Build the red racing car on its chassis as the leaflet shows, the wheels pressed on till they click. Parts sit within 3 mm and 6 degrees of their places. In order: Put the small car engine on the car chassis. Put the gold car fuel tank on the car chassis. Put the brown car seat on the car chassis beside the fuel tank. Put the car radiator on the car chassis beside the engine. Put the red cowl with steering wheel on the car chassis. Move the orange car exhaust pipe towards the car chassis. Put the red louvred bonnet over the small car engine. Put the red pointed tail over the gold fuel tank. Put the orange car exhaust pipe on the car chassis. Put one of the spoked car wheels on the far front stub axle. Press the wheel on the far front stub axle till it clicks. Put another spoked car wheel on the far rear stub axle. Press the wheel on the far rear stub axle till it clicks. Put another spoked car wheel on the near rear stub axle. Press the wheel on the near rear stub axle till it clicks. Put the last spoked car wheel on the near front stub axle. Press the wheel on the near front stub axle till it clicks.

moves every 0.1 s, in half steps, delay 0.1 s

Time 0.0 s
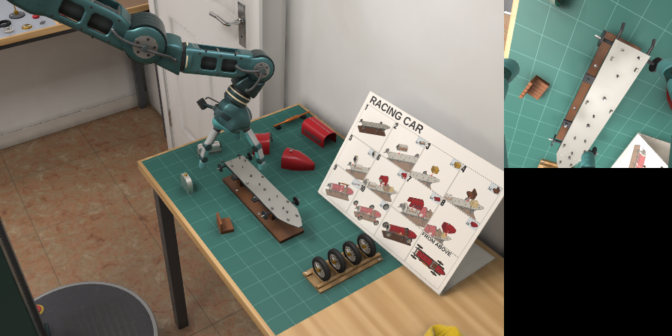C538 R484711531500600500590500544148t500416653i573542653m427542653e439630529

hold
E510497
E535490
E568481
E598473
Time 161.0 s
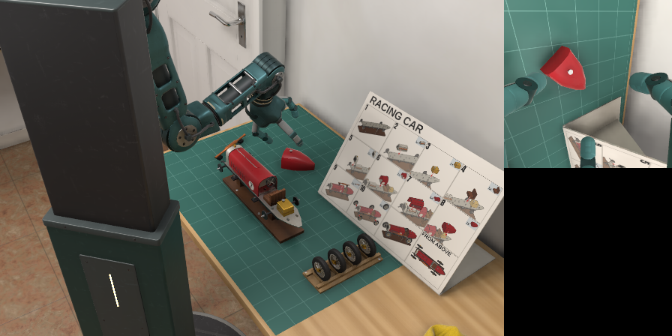C538 R520716562549584524587453486096t500443653i549528653m452528653e456671505

R524528519504574544500
R525528517503572546500
R525526517502568548500
R523524516501562545500
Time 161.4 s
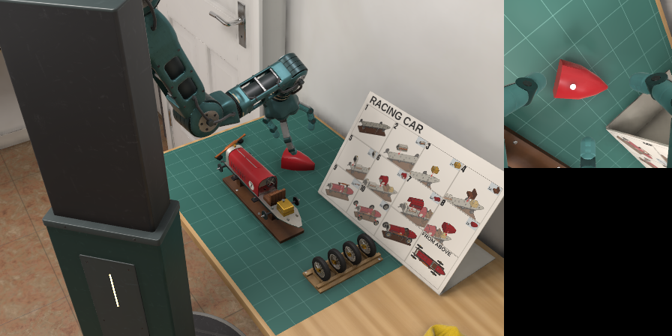C538 R524722565527596505576481438096t500443653i549528653m452528653e468666513

R517520510502548536500
R510514506501532526500
R503506502500516512500
hold
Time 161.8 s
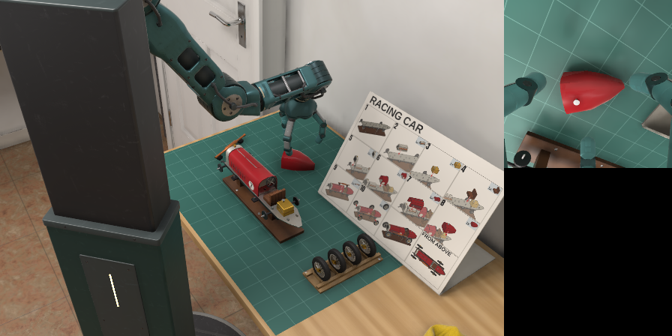C538 R528727568501600500552499414096t500443653i549528653m452528653e481660518

R498500499500500500500
hold
hold
hold
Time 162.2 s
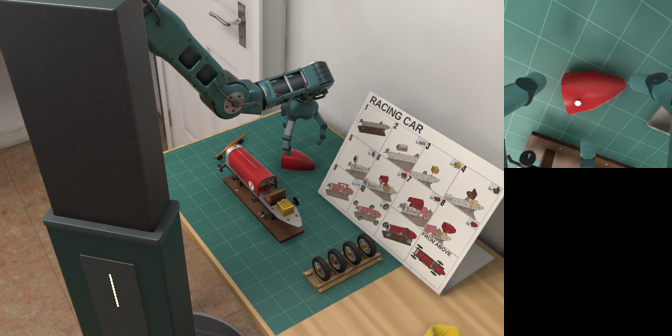C538 R527727568499600500550500413096t500443653i549528653m452528653e481659518

hold
R500510500
R499522502501500498500
R501534503
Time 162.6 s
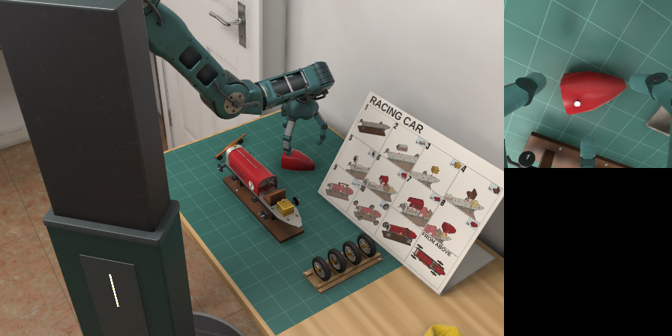C538 R528727568499600500550500413096t500443653i549528653m452528653e481659518

R501542503
R502544501
R502542501
R500532500
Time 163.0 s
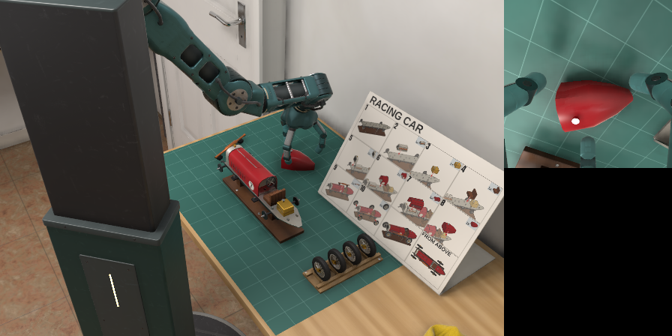C538 R528736568500600500550500413096t500443653i549528653m452528653e483658520

R500520500
hold
hold
hold
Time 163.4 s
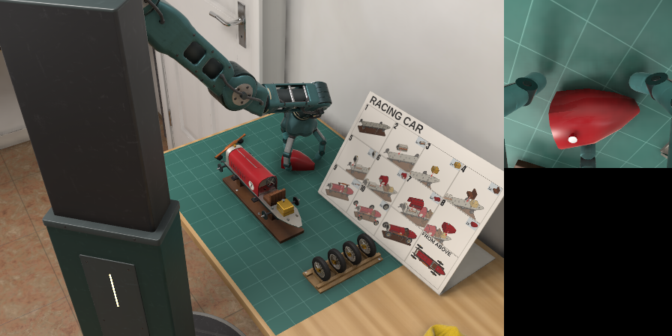C538 R528741568500600500550500413096t500443653i549528653m452528653e486656521

Rt500505500i496497500m505497500
Rt500511500i491495500m510494500
Rt500512500i490494500m510494500
Rt500511500i490494500m510494500
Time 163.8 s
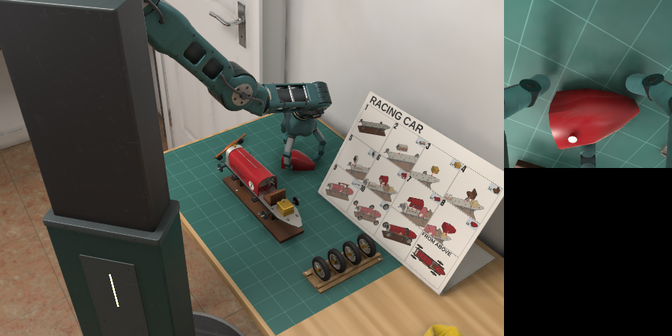C538 R528741568500600500550500413083t500450653i544525653m457525653e485656521

Rt500512500i490494500m499500500
Rt500512500i489494500
Rt500513500i489494500
Rt500501500i496497500m502499500
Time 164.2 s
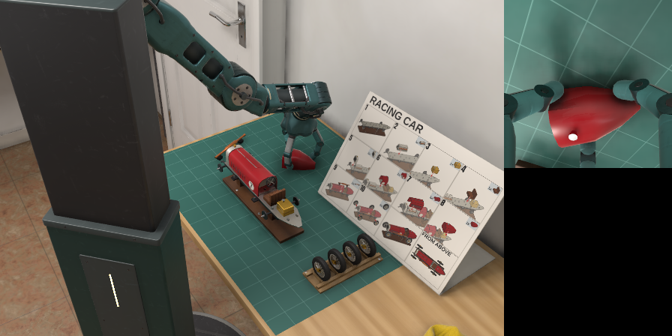C538 R528741568500600500550500413064t500464653i532518653m459524653e485656521

Rt500503498i496498498m510494499
Rt500506496i491495495m518490496
Rt500512496i487492494m520488495
hold
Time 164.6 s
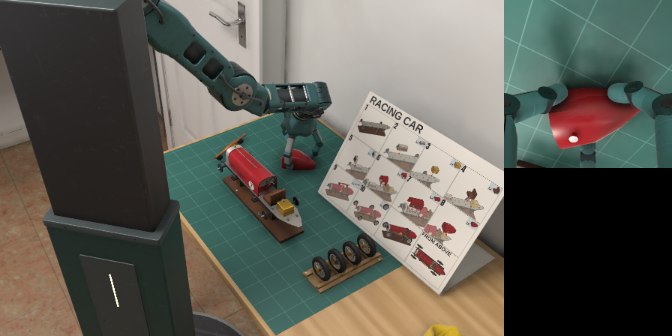C538 R528741568500600500550500413057t500467652i527516651m461523653e485656521

R500494500i489494496
R500484500t500508497
R500476500i491495497
R500472500
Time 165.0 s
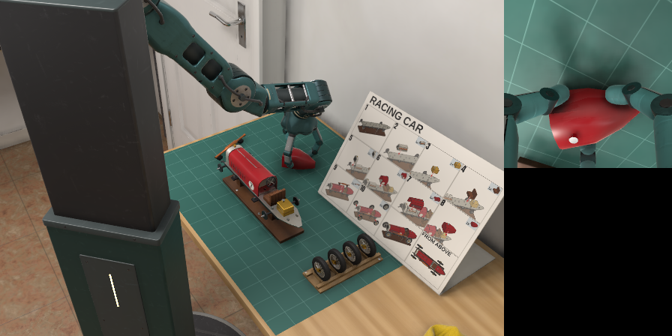C538 R528739568500600500550500413055t500469651i526515651m460523653e485656521

R500478500
R500488500
hold
hold
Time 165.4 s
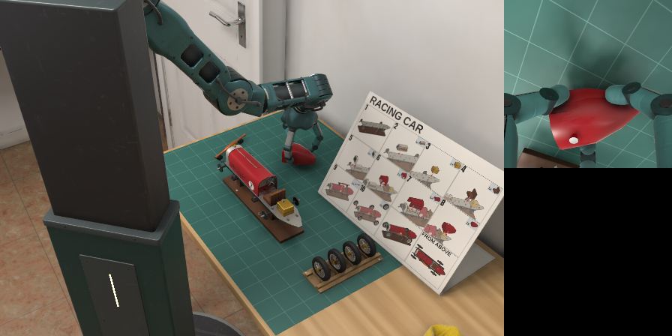C538 R528735568500600500550500413055t500469651i526515651m460523653e483658520

hold
R500484500
R500466500
R498442499
R498420499
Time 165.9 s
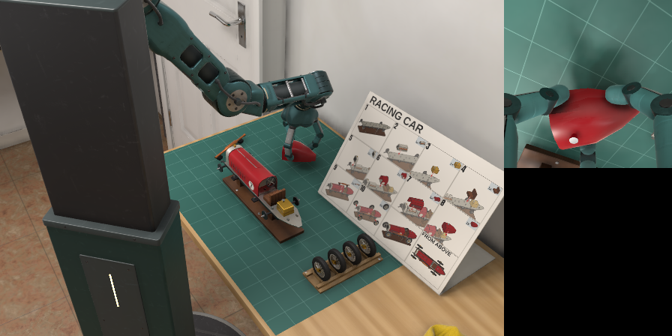C538 R528732568500600500550500413055t500469651i526515651m460523653e482659519

R500400500
R500388500
R500384500i491496497
R500392500i491496497
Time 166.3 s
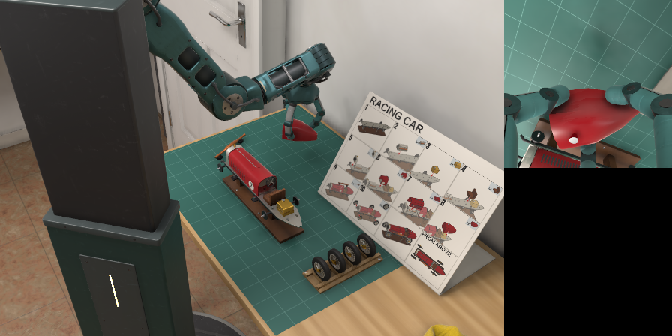C538 R528712568500600500550500413055t500469651i526515651m460523653e480660518

R502416501i491496497m519488494
R500442500i491497497
R500470500i491497497
Ri491497498
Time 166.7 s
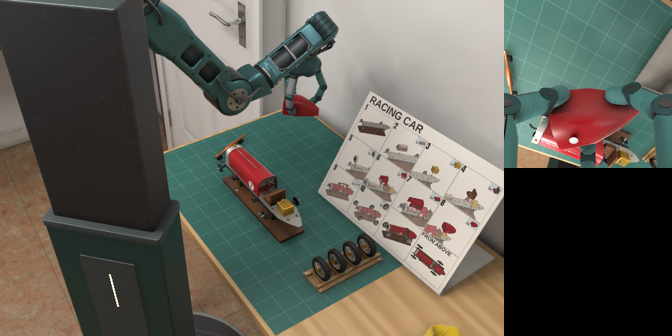C538 R528694568500600500550500413055t500469651i526515651m460523652e483658520

Ri491497498
Ri491497497
Rt500507498i490497497 B500500498
R500498500i490497497 B500500489
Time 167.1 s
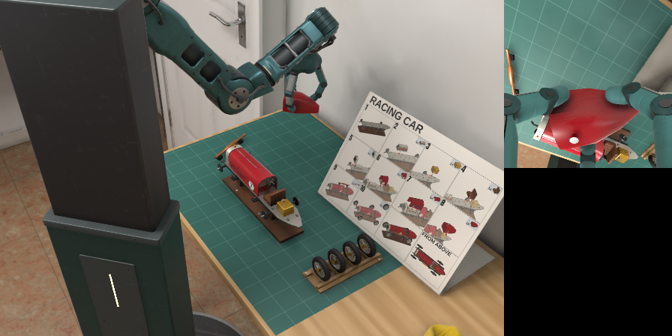C538 R528693568500600500550500413055t500469651i526515651m460523652e484657520

Ri491497497 B500500472
R501498498i491497497 B500500454
Ri491497497 B500500443
Ri490497497m519488495 B501500442
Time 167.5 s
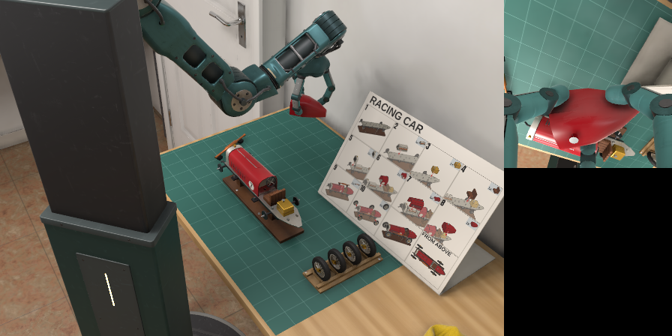C538 R534693561500600500543500410055t500469651i526515651m460523652e487657516

Ri490498497m519488495 B501500451
Ri490498497m519488495 B501500465
Ri490498497m519488495 B499500484
R497498503i490498497m519488495 B491500497
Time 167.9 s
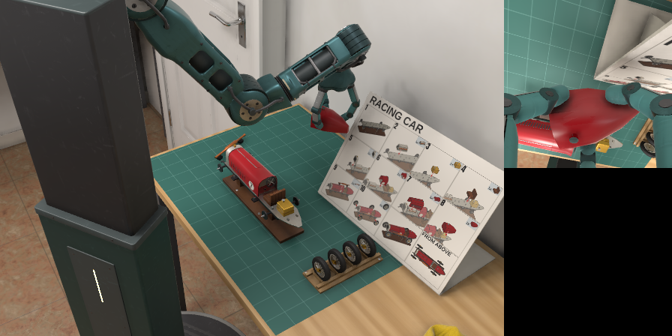C538 R546693546500600500530500404055t500469651i526515651m460523652e492657508

Ri490498497m519488494 B476500502
Ri490498497m519488494 B461500505
Ri490498497m519488494 B452499508
Ri490498497m519488495 B452499507
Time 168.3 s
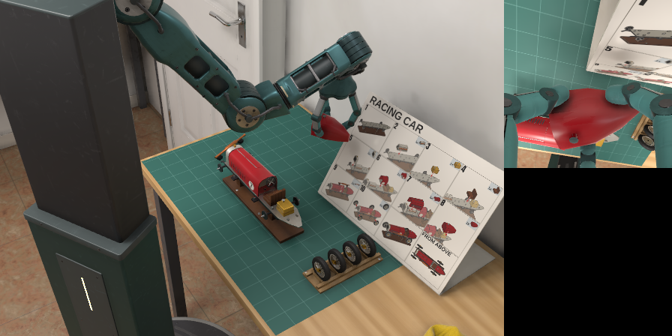C538 R544693536500600499527500404055t500469651i526515651m460523652e489657499

Ri490498497m519488495 B460499506
Ri490498497m519488495 B475498506
Ri490498497m519488495 B491498507
Ri490499497m519488494
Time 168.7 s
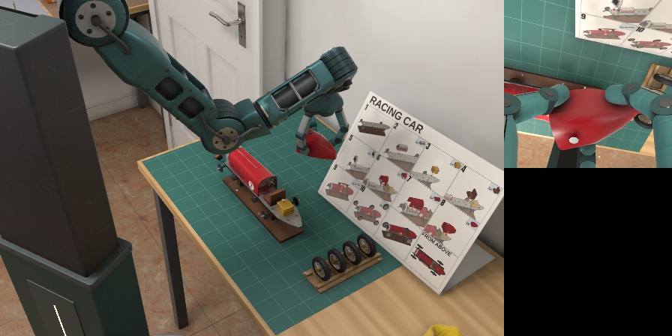C538 R534692519500600501527501404055t500469651i526515651m460523652e481657484

Ri491499497m519488494
Ri491499497m519488494
Ri491499497m519488495
Ri491499498m519488495
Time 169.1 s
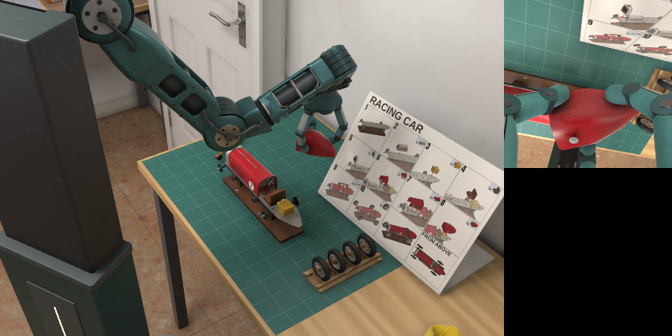C538 R535693523500600500528500404055t500469651i526515651m460523652e481657485

Ri491499498m519488495
Ri491499498m519488495
Ri490499497m519488495
Ri490499497m519488495
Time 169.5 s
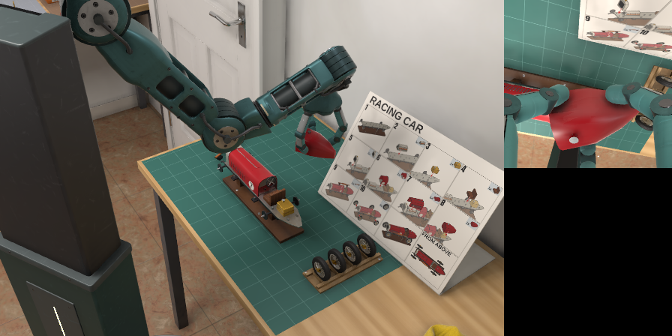C538 R535693521500600500528500404055t500469651i526515651m460523652e481657485

Ri490499497m519488494 B500500500
R490508486500506500500i491499497m519488494
R477522472500516500500i491499497m519488494
R461544450497528501500i491499498m519488495
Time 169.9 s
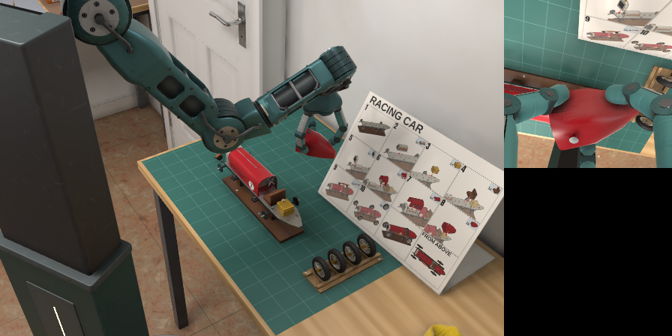C538 R534693520500600500526500404055t500469651i526515651m460523652e480658484

R448560432497538501500i491499498m519488495
R442568423497540501500i491499498m519488495
R445566428498538499500i491499497m519488494
R461552450498528499500i491499497m519488494
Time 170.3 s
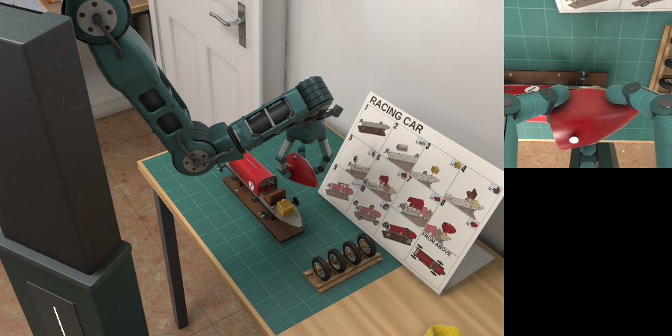C538 R524705507499600499502499400055t500469651i526515651m460523652e464667476

R479534473498516499500i491499497m519488494
R495516490i491500498m519488495
R499506497i491500498m519488495
R500500500499500502500i491500498m519488495
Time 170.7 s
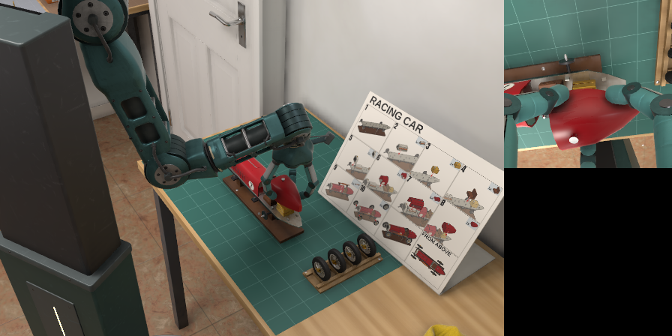C538 R519713500500600498488498401055t500469651i526515651m460523652e454670473

Ri491500498m519488495
Ri491500498m519488495
R499502502i491500498m519488495
R501506503500502500500t499506498i491500497m519488495
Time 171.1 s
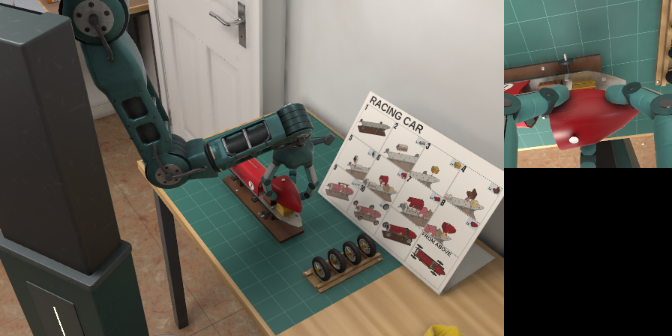C538 R519713500499600498488498401055t500469651i526515651m460523652e454670473

R501508503i491500497m519488495
R502508501i491500498m519488495
R500510500i491500498m519488495
R500510500i491500498m519488495
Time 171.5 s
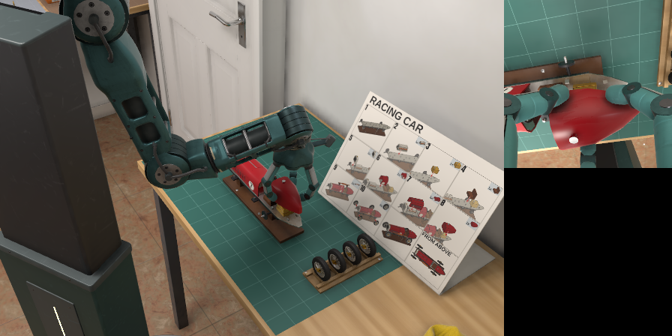C538 R519715500499600498487498401055t500469651i526515651m460523652e454670473

R498510499i491500498m519488495
R500510500i491500498m519488495
R500510500i491500498m519488495
R500510500i491500498m519488495
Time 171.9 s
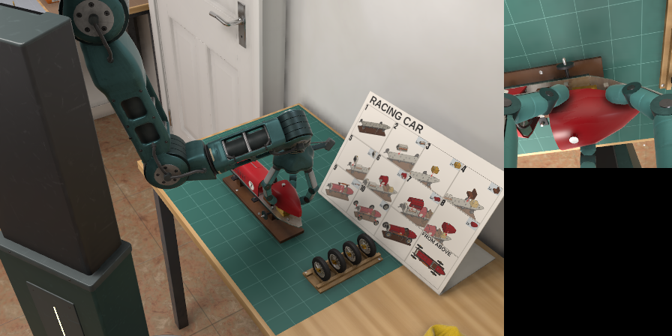C538 R519718500499600498487498401055t500469651i526515651m460523652e453670473

R498510499i491500498m519488495
R498510499i491500498m519488495
R500512500i491500498m519488495
R500512500i491500498m519488495
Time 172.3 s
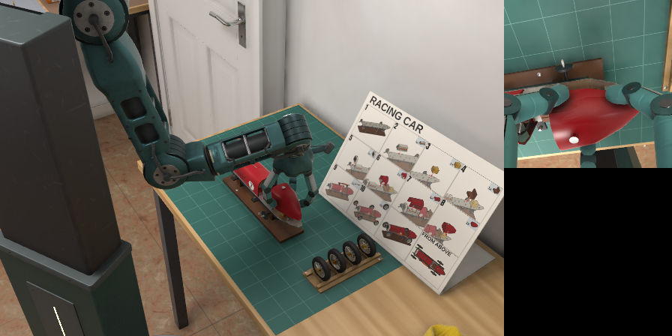C538 R519720500499600498487498401055t500469651i526515651m460523652e453671473

R500510500i491501498m519488495
R500510500i491501498m519488495
R500510500i491501498m519488495
R500510500i491501498m519488495
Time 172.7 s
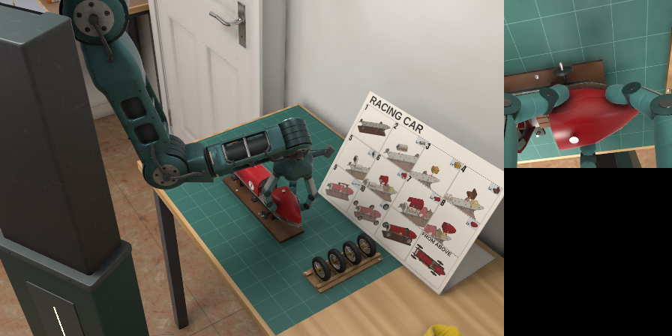C538 R519723500499600498487498401055t500469651i526515651m460523652e453671473

R498510499i491501498m519488495
R498510499i491501498m519488495
Ri491501498m519488495
Rt499506499i491501498m519488495
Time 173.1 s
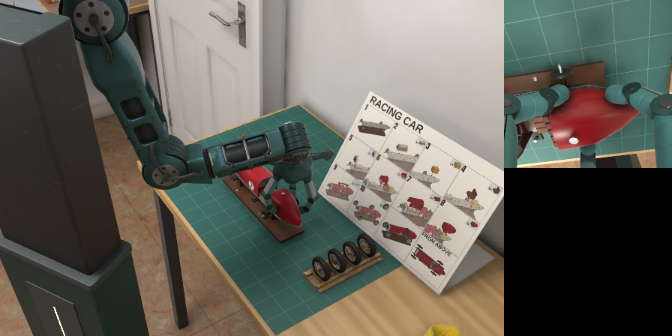C538 R519725500499600498487498401055t500469651i526515651m460523652e452671473

R500500500t499506499i491501498m519488495
Rt499506499i491501498m519488495
R500500500t499506498i491501498m519488495
Rt499506498i491501498m519488495
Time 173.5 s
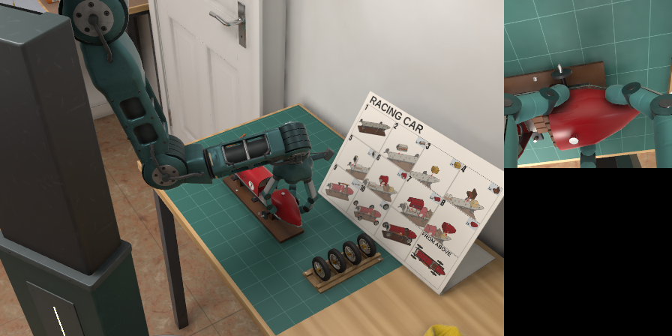C538 R519725500499600498487498401055t500469651i526515651m460523652e452671473

Rt499506498i491502498m519488495
Rt499506498i491502498m519488495
Rt500503499i495501499m510494498
Rt500500501i499500500m501500500
Rt500499500i501501500m499500500
Rt500498500i502501500m499501500
Rt500498500i502501500m499501500
Rt500497500i503502500m498501500
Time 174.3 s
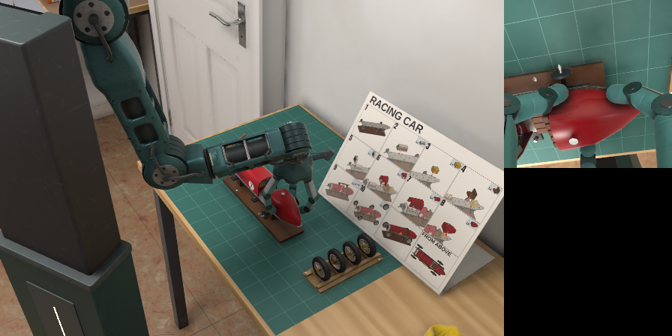C538 R519725500499600498487498401060t500467652i528516651m458524652e452671473

Rt500487500i513507500m493504500
Rt500478500i517510501m489506501
Rt500480501i517510501m488507501
Rt500489500m493504500
Rt500497500m498501500
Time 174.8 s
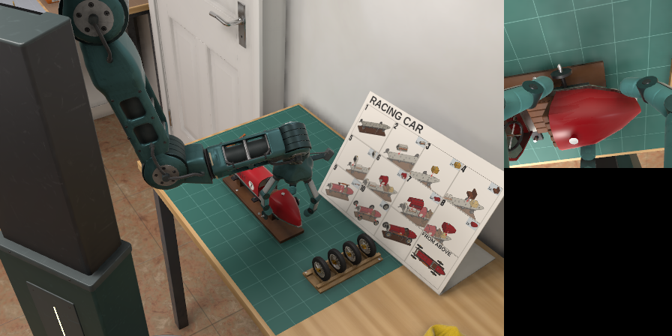C538 R519725500499600498487498401091t500448652i542524652m448530653e452671473

Rm502499500
Rm503498500
Rm504497500
Rm504497500
Rm504498500
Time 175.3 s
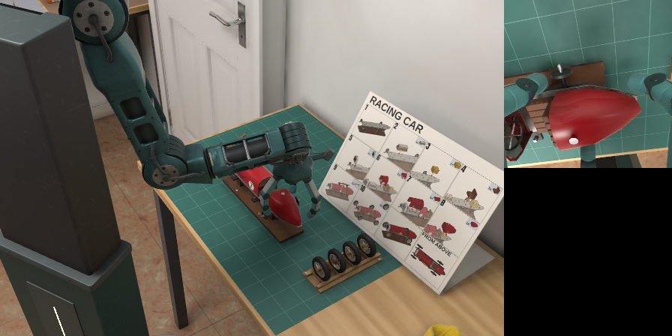C538 R519725500499600498487498401097t500445652i547527652m448530653e452671473

hold
hold
R499486502
R498470506
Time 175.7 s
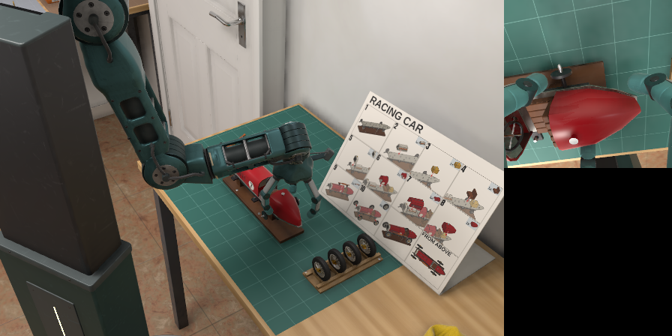C538 R519724500499600498487498401094t500445652i547527652m452528653e452671473

R491454522
R482446545497502501500
R469448572497502503500
R462458597497502503500
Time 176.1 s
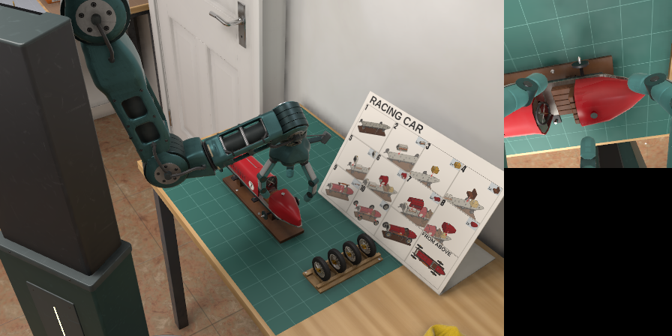C538 R516714507498600497486497401094t500445652i547527652m452528653e453671474

R456472610
R453482617499502502500
R453490619500502500500
R453496619
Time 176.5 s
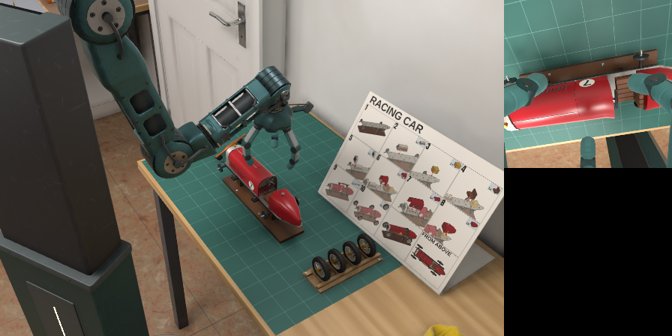C538 R507709531497600495485495401094t500445652i547527652m452528653e453670480

R451504617
R452512615503498499500
R456532608505496497500
R460552601505496497500
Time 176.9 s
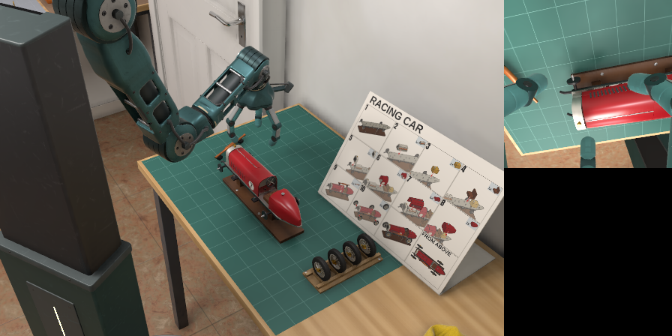C538 R497710555498600495485495401094t500445652i547527652m452528653e453668491

R464568589505496497500
R468570578507496498500
R475560559
R486542540504498499500
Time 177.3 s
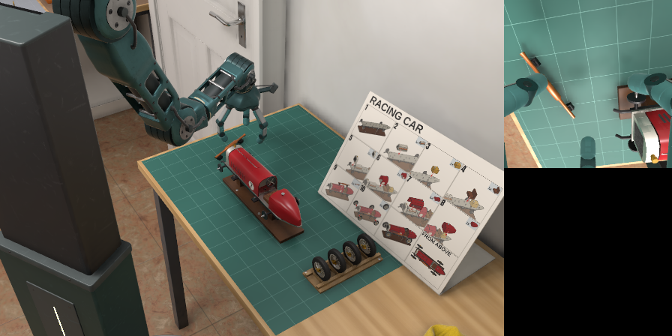C538 R489724574499600498488498401094t500445652i547527652m452528653e453665500

R494522519
hold
hold
hold
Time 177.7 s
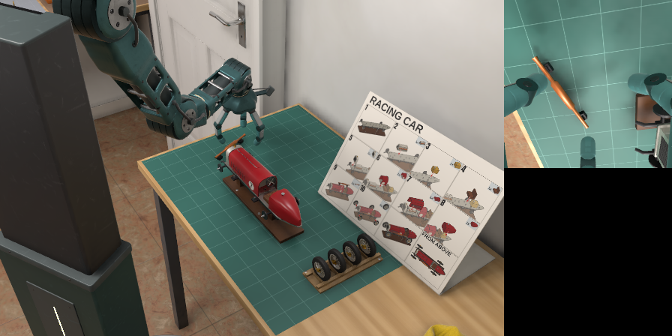C538 R488728578500600499489499401094t500445652i547527652m452528653e453663504

Ri501501500
Rt500491501i508505500m493504500
Rt500473498i523513498m477513498
Rt500459490i538522490m463522490
Rt500458484i539522485m461522485
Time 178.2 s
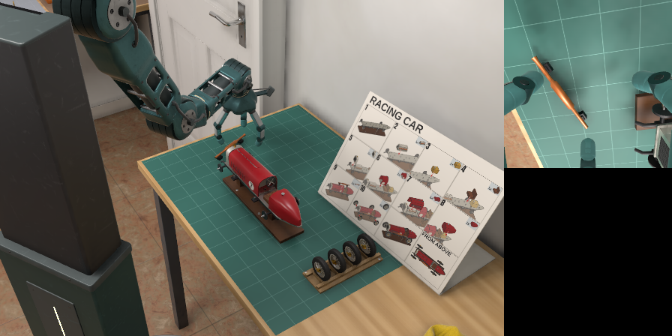C538 R488728578500600500489500401112t500435653i555532653m445532653e453663503

Rt500471485i527516486m473516486
Rt500486491
hold
Rt500493494
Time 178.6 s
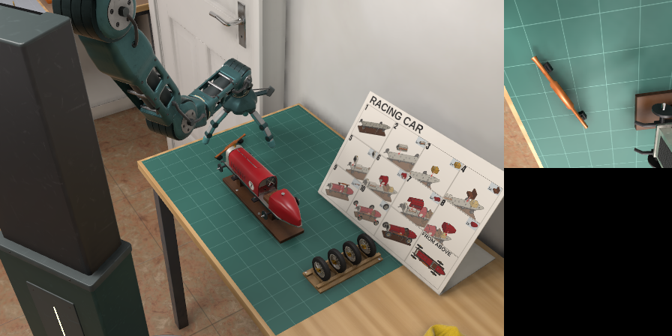C538 R488728578500600500489500401148t500398641i593554639m407554639e453663503

Rt500499498
hold
R500504500t500508506i496498502m504498502
R502512501t500507506i491495506m509495506
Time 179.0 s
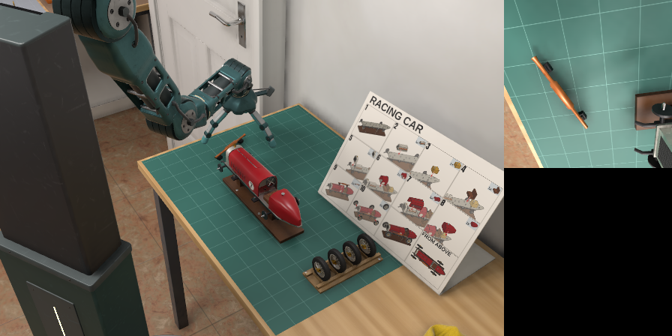C538 R488728578500600500489500401148t500392636i594554638m406555638e453663503

R502524501501500498500t500504503i499500500m500500499
R503540499t500502501i495497503m504497503
R503548499t500502502i498499501m501499500
R502548501i496498502m504498502
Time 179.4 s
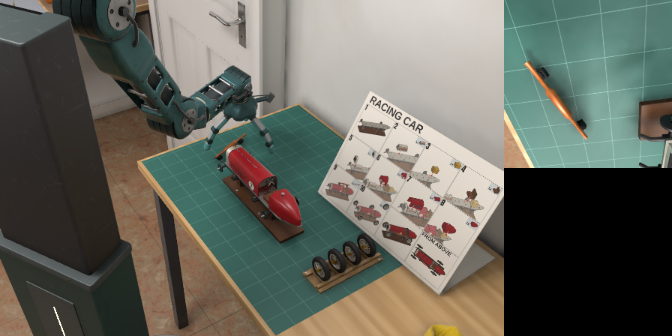C538 R488735577500600500489500401148t500398640i589551641m410552641e454663504

R502542501t500503503i496498503m503498502
R500530500t500501500i498499501
R500516500t500505502i492496504m509495505
R500506500t500502501i499499501m502499502
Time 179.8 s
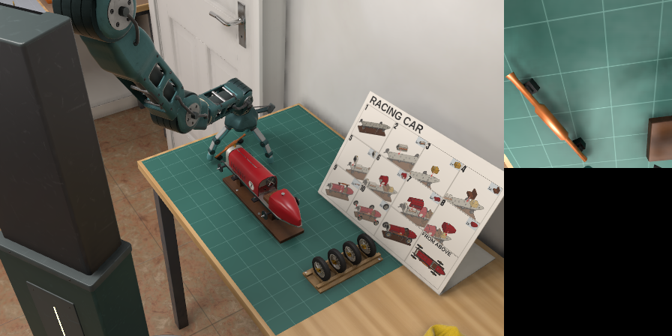C538 R488742578500600500489500401148t500401643i585549643m414550643e455661507

Rt500503502i496498503m505497503
Rt500507504i491495505m509495505
Rt500498499i502501499m499501499
Rt500501501i499499501m502499502
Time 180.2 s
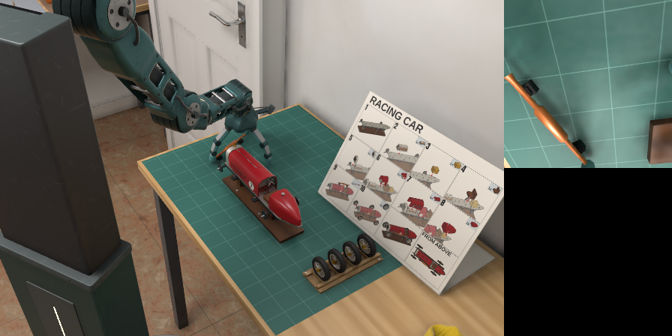C538 R488743578501600500489500401148t500407646i578545647m422545647e455661507

Rt500504502i495497502m506496503
Rt500510505i488493506m513492506
Rt500499501i503502499m497502499
Rt500497499i503502500
